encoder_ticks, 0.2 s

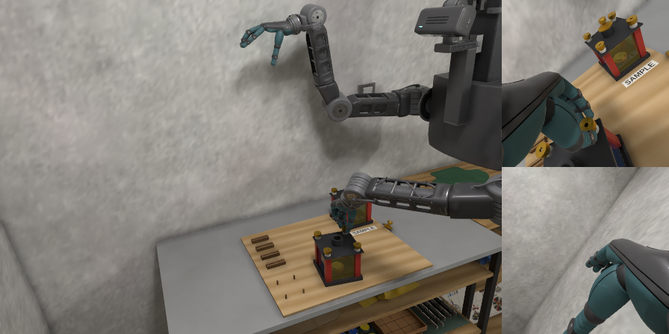R joints 88 13 -10 81 11 -94 8, 666 -286 709, 59 -6 -81, 80 -7 59, 96, tips 15 -12 123, 21 106 124, 4 106 125, -13 107 122. L joints 78 30 -90 88 104 -54 -45, 514 -3 146, 1 0 -100, 8 100 0, 17, tips 16 -31 124, 24 -63 125, 7 -63 124, -10 -43 56. Torso joints 358. Base. Camera 1069 879 830, -25 -88 -39, -94 31 -10
3049,2201,1939,2969,2168,977,2138,96,15,-12,123,21,106,124,4,106,125,-13,107,122,2932,2387,1021,3049,3237,1432,1533,17,16,-31,124,24,-63,125,7,-63,124,-10,-43,56,358,0,0,2048

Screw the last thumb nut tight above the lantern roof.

3049,2202,1939,2969,2169,979,2137,96,15,-12,123,21,106,124,4,106,125,-13,107,122,2911,2297,1070,2899,3329,1232,1209,2,15,-45,119,23,-56,123,6,-57,122,-10,-43,56,358,0,0,2048
